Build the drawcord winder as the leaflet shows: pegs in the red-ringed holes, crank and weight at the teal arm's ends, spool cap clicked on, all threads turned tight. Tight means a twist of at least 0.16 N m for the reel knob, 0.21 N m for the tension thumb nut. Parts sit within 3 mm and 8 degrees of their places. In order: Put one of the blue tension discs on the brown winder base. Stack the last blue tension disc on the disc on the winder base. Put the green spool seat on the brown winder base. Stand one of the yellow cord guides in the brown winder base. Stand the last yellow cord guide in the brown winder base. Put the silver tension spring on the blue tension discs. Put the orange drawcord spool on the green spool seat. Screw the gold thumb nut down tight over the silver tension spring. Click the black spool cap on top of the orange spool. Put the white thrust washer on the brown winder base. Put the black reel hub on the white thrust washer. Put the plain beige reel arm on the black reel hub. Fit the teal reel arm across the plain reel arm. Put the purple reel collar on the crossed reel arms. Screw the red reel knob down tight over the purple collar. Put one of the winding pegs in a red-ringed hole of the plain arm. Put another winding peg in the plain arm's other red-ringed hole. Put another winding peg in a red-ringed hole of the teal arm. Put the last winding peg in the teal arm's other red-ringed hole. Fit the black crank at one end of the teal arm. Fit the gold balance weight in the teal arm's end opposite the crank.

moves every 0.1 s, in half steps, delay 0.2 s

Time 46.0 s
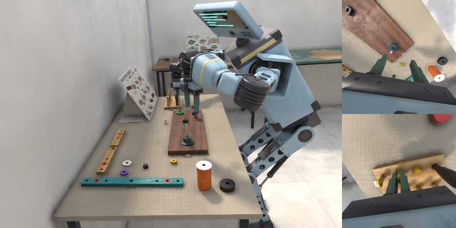C522 R502648668500600500496500400006e561587720 L515604511500600500545500411062e561571453

R501478498
R501450498
R503420487
R509400471
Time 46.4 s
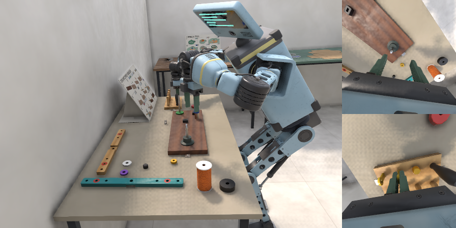C522 R502643668500600501496501400006e561585720 L515604511500600500545500411062e561571453

R518400447e479458488
R523412426498500499500
R529434407
R532456394
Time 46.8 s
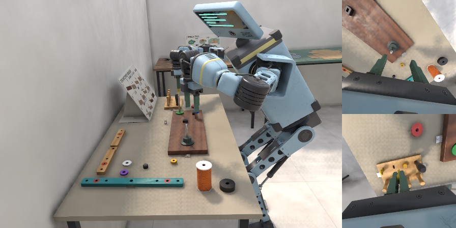C522 R506622657499600500496500400006e556577717 L515604511500600500545500411062e561571453

R534480388
R535494386e442490436
R535510386e443494428
R535522386498500499500e445502425
